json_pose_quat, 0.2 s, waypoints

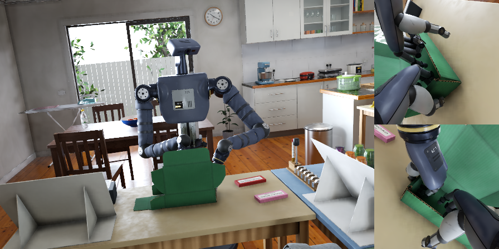R 417 26 44, 3 0 -100, 99 16 3, 58, tips 16 -4 125, 15 97 125, 7 42 69, -10 40 64, -21 39 58. L 469 115 24, 31 12 -94, -10 99 9, 14, tips 15 -31 123, 23 -61 124, 5 -60 123, -11 -48 61, -22 -42 51. Base. Camera 1851 113 659, -98 -6 -21, -4 99 -9
{"right": {"position": [0.417, 0.026, 0.044], "rotation": [0.010, 0.647, 0.763, 0.011], "gripper": 0.058, "thumb": [0.016, -0.004, 0.125], "index": [0.015, 0.097, 0.125], "middle": [0.007, 0.042, 0.069], "ring": [-0.010, 0.040, 0.064], "little": [-0.021, 0.039, 0.058]}, "left": {"position": [0.469, 0.115, 0.024], "rotation": [0.160, -0.040, 0.985, 0.052], "gripper": 0.014, "thumb": [0.015, -0.031, 0.123], "index": [0.023, -0.061, 0.124], "middle": [0.005, -0.060, 0.123], "ring": [-0.011, -0.048, 0.061], "little": [-0.022, -0.042, 0.051]}, "base": [0.000, 0.000, 0.000]}

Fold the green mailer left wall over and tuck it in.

{"right": {"position": [0.416, 0.025, 0.034], "rotation": [0.006, 0.646, 0.763, 0.006], "gripper": 0.065, "thumb": [0.015, -0.007, 0.125], "index": [0.015, 0.101, 0.125], "middle": [0.006, 0.045, 0.083], "ring": [-0.010, 0.040, 0.065], "little": [-0.021, 0.039, 0.059]}, "left": {"position": [0.470, 0.118, 0.020], "rotation": [0.154, -0.044, 0.986, 0.043], "gripper": 0.000, "thumb": [0.019, -0.058, 0.112], "index": [0.022, -0.053, 0.121], "middle": [0.006, -0.054, 0.120], "ring": [-0.011, -0.046, 0.060], "little": [-0.021, -0.041, 0.051]}}
